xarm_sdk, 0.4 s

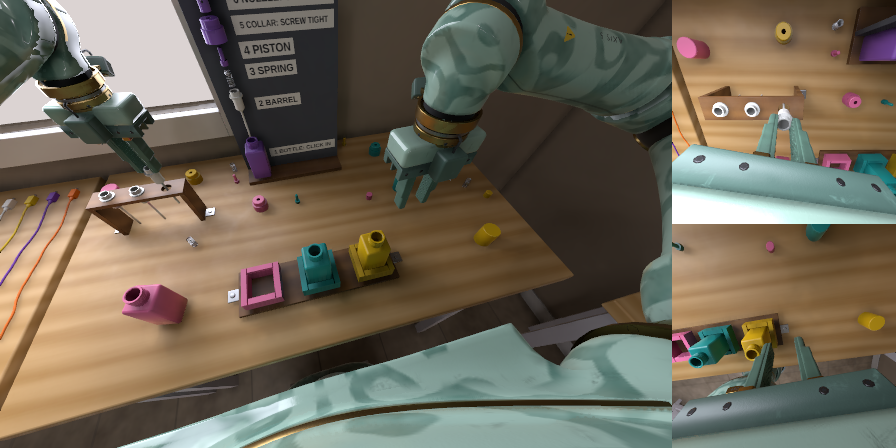R 368 -203 165, 0 0 -100, 6 -100 0, 30. L 572 244 161, 0 0 -100, -24 -97 0, 17. Base. Camera 159 -18 445, 55 -14 -82, -25 -97 0
right.set_servo_cartesian([368.1, -203.4, 164.8, -179.9, 0.1, 3.5])
right.set_gripper_position(233)
left.set_servo_cartesian([571.7, 244.2, 161.0, 179.9, -0.1, -13.8])
left.set_gripper_position(135)
base.move(0.0, 0.0, 0.0)

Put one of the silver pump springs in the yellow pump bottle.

right.set_servo_cartesian([411.9, -301.1, 150.4, -179.9, 0.2, 7.2])
left.set_servo_cartesian([562.7, 227.6, 231.3, 179.9, 0.0, -13.8])
left.set_gripper_position(109)
base.move(0.0, -0.1, 0.0)
